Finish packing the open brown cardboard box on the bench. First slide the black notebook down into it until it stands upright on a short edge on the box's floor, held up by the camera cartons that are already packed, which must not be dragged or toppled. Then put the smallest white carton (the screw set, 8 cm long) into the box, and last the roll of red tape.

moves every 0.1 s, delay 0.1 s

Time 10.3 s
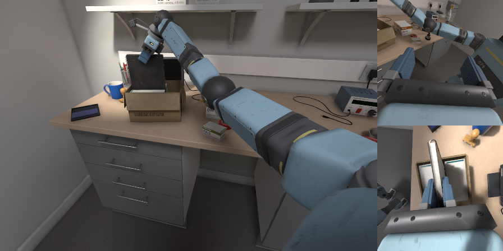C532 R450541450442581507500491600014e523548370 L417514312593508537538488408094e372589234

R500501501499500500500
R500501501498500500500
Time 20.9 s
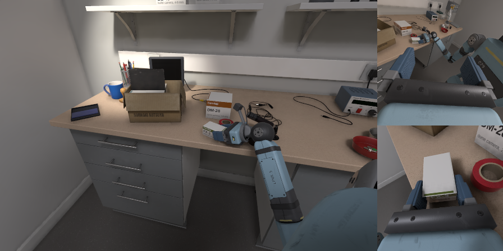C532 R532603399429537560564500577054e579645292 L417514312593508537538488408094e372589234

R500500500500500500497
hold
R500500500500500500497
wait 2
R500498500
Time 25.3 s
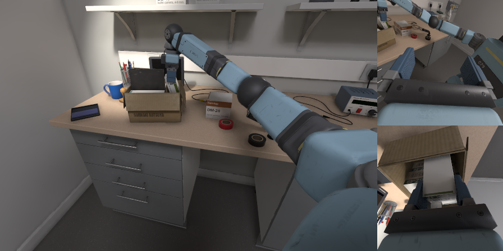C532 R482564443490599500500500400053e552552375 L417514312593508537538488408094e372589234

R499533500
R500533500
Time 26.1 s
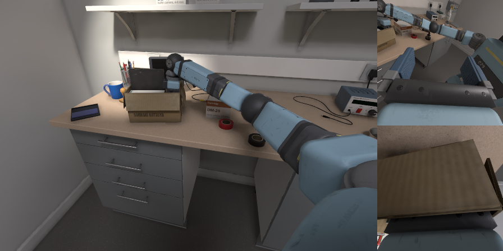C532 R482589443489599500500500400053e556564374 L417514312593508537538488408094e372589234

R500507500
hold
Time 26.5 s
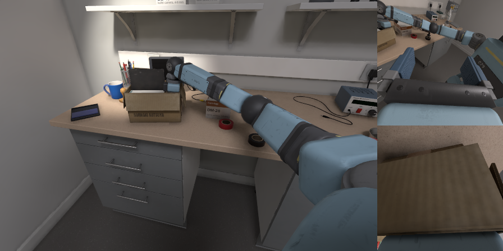C532 R482591443490599500500500400060e556565373 L417514312593508537538488408094e372589234

R500487500
R500475500
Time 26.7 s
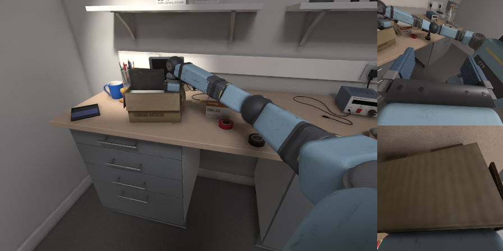C532 R482589443489599500500500400060e556564374 L417514312593508537538488408094e372589234

R500464499
R500457499
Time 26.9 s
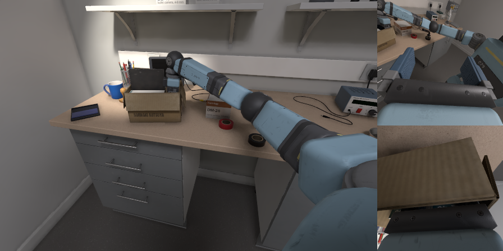C532 R482581443489599500500500400060e556560374 L417514312593508537538488408094e372589234

R500456496
R501459490500500500529
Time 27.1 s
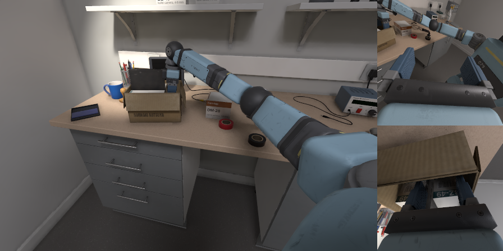C532 R482571442489599500500500400060e555556375 L417514312593508537538488408094e372589234

R509471478500496499500
R521484469501490499500e540495499
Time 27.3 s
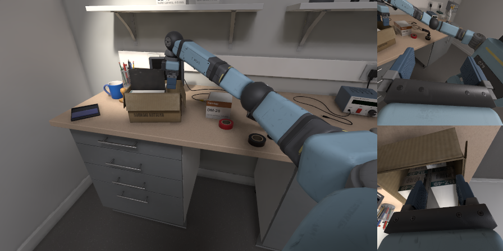C532 R484564438490599500502501400079e558554375 L417514313593508537538488408094e372589234

R537502474501483499500e557492496
R551516484501477498500e559496493
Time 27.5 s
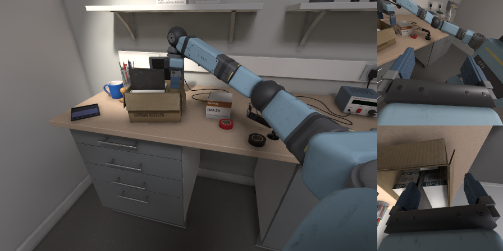C532 R491563431491600501515502401089e570552374 L417514312593508537538488408094e372589234

R556522489501473497500e556504489
R556523490500473497500
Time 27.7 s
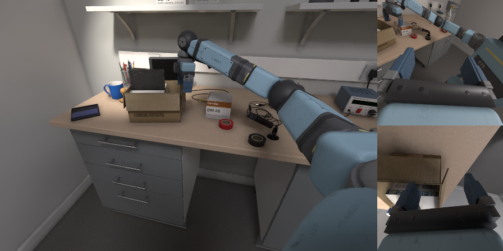C532 R503568429493600500534503406089e582553372 L417514312593508537538488408094e371589234

R556522490500473498500
R556521490501473498500
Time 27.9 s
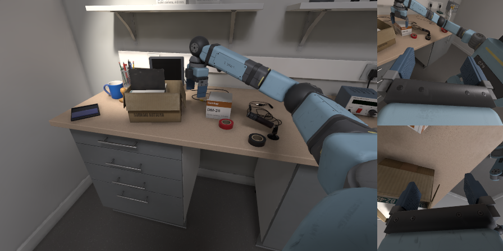C532 R515573426495600499553502415089e594554367 L417514313593508537538488408094e372589234

R556521490501473498500
R554522490500474498500
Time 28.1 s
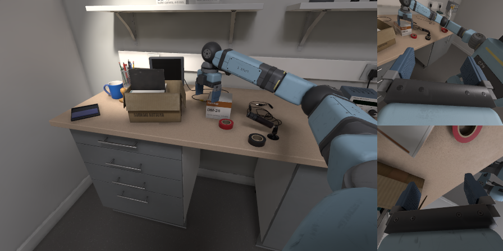C532 R527577424496600500569502428089e605554363 L417514312593508537538488408094e371589234

R547526491499478498500
R538529493500484498500
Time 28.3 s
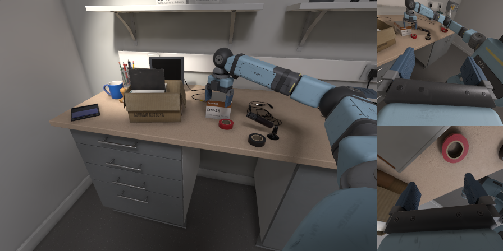C532 R538583422498600499581501441089e613553357 L417514312593508537538488408094e371589234

R525528496500491499500
R513524498
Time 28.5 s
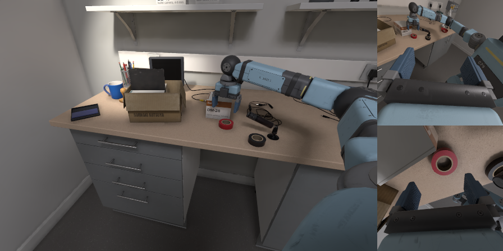C532 R544589420499600499585501447089e618552354 L417514312593508537538488408094e371589234

R505515499
R501505500
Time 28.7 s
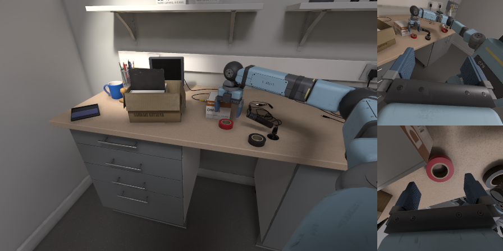C532 R545593420499600498585500448089e619552353 L417514313593508537538488408094e372589234

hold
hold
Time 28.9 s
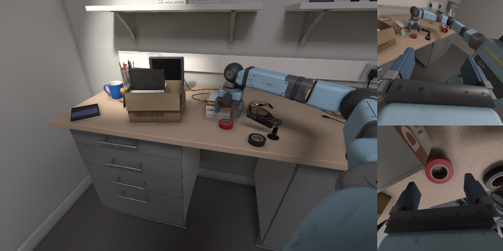C532 R545593420499600498585500448089e619552353 L417514313593508537538488408094e372589234

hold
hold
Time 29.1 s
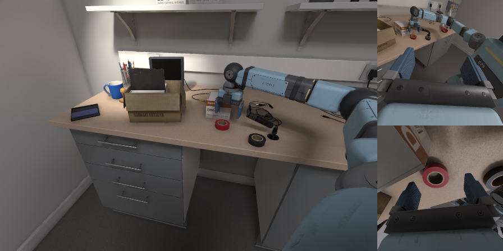C532 R545593420499600498585500448089e619552353 L417514312593508537538488408094e372589234

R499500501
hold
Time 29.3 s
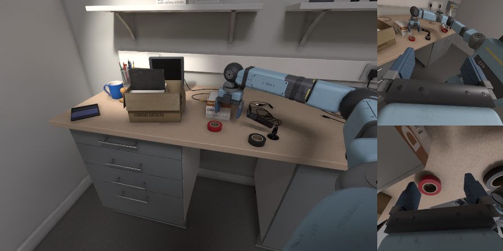C532 R545593420499600498585500448089e619552353 L417514312593508537538488408094e372589234

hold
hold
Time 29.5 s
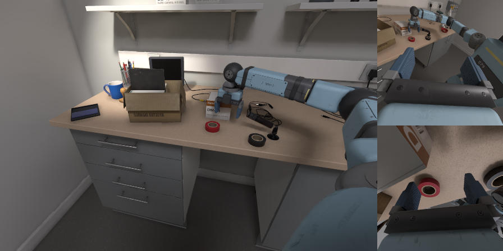C532 R545593420499600498585500448089e619552353 L417514312593508537538488408094e372589234

R492502497500508500500
R482504494500517500500
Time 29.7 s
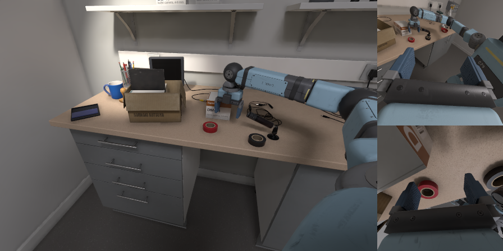C532 R544593420499600499582500443089e618552354 L417514312593508537538488408094e371589234

R474506491500524500500
R470507490500528500500
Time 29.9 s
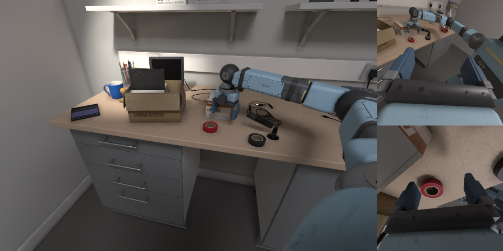C532 R538595418498600499571500430089e616554355 L417514312593508537538488408094e372589234

R472512490500526500500
R478517492500521500497
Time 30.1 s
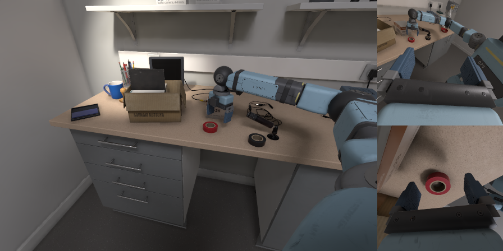C532 R532597416498600499555500417089e613556357 L417514313593508537538488408094e372589234

R488520496500512500500
R496521498
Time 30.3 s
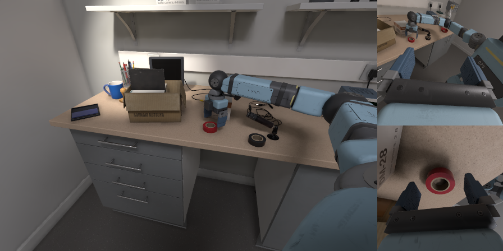C532 R529601415499600499546500411086e612557358 L417514312593508537538488408094e372589234

R500519500500500500497
R500515500500500500500
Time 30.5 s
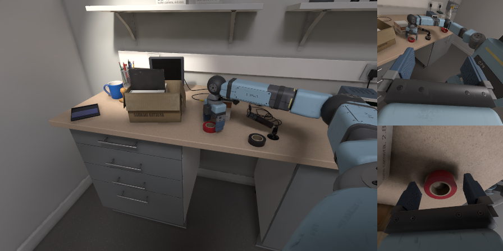C532 R528606415499600499546500411083e611558358 L417514312593508537538488408094e372589234

R500509500500500500497e499498501
hold
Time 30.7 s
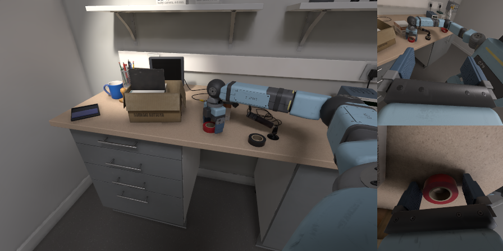C532 R528608415499600499546500411080e611558358 L417514312593508537538488408094e372589234

R501499500500500500497
hold
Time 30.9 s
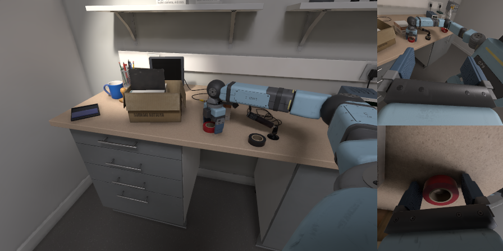C532 R529608415499600499546500411077e611558358 L417514312593508537538488408094e372589234

R500500500500500500497
hold
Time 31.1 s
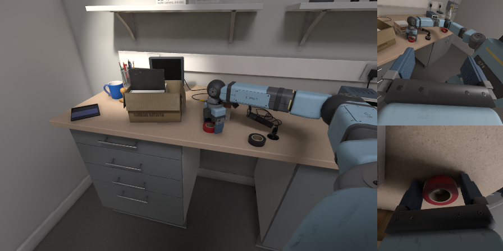C532 R529608415499600499546500411074e611558358 L417514312593508537538488408094e372589234

R500500500500500500497
hold
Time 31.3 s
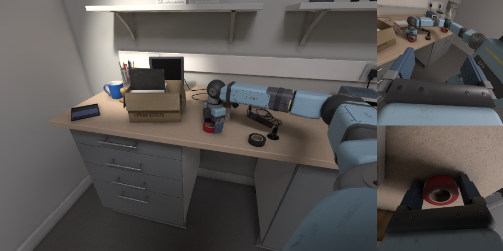C532 R529608415499600499546500411071e611558358 L417514312593508537538488408094e372589234

R500499500500500500497
hold
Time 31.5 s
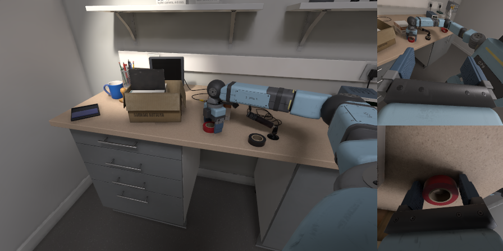C532 R529608415499600499546500411068e611558358 L417514312593508537538488408094e372589234

R500500500500500500497
hold
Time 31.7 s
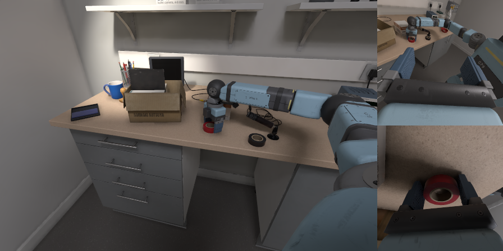C532 R529608415499600499546500411066e611558358 L417514312593508537538488408094e372589234

R500500500500500500497
hold
R500500500500500500497
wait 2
R500498500
R499486501
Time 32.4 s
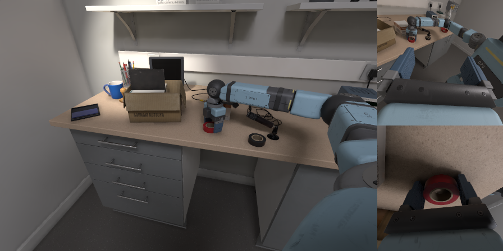C532 R529607415499600499546500411066e611558358 L417514312593508537538488408094e372589234

R497471502
R493458504500501500500
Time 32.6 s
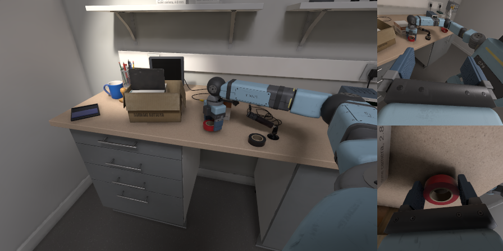C532 R528601415499600499546500411066e611557358 L417514312593508537538488408094e372589234

R487451507500504500500
R477451514500508500500
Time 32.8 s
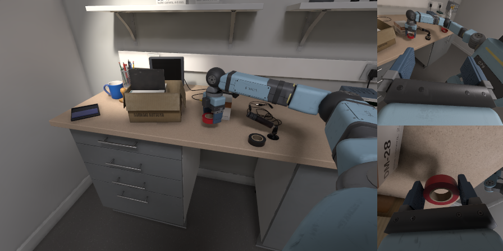C532 R525591417499600499543500410066e608556361 L417514312593508537538488408094e371589234

R466455520500511500500
R459459524500513500500
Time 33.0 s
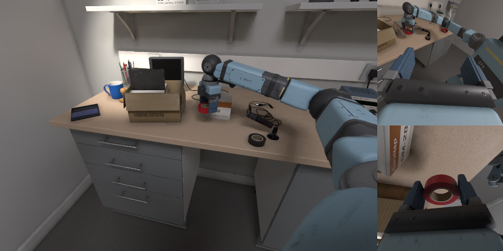C532 R518580421498600499536500407066e599556365 L417514312593508537538488408094e371589234

R456463525500514500500
R454466526500516500500
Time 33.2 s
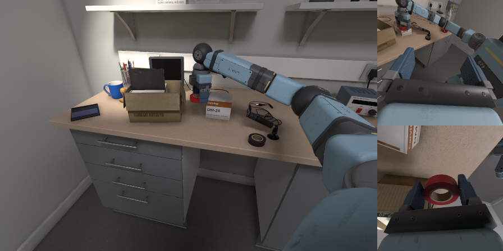C532 R509572427498600499525500403066e587554370 L417514313593508537538488408094e372589234

R453470527501516500500
R454478527501515500500
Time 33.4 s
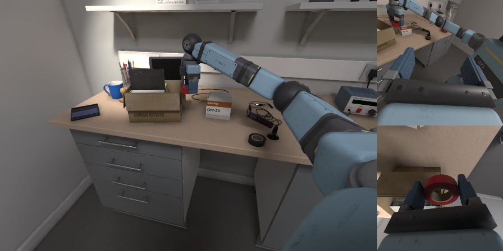C532 R499565433498600499513500401066e573552374 L417514312593508537538488408094e372589234

R457485526501513500500
R465495522501508500500
